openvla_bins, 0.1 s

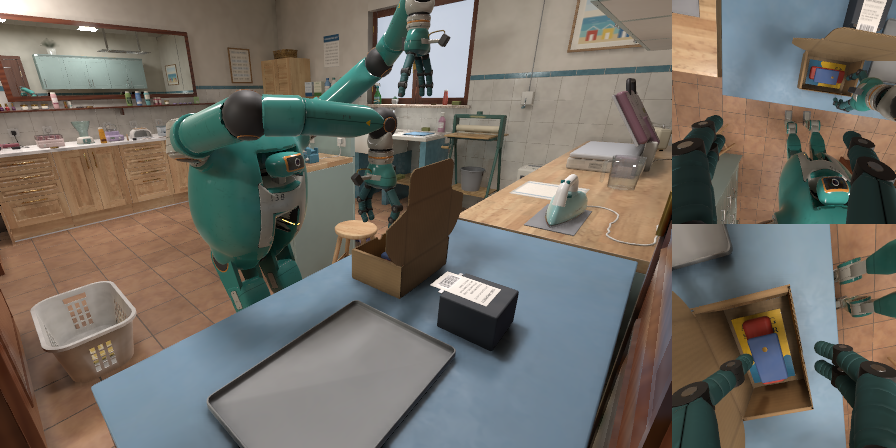R 110 -11 856, 3 93 36, -60 -28 75, 67, tips 0 -43 145, 12 41 146, -12 42 146. L 214 -363 920, 2 93 36, -62 29 -73, 126, tips 0 75 145, 12 -74 147, -12 -74 147. Base. Camera 447, -2 -93 -36

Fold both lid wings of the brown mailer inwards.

128 128 128 128 128 128 137 128 128 128 128 128 128 128 128 128 128 128 128 128 128 128 255 128 128 128 128 128 128 128 128 128 127 137 119
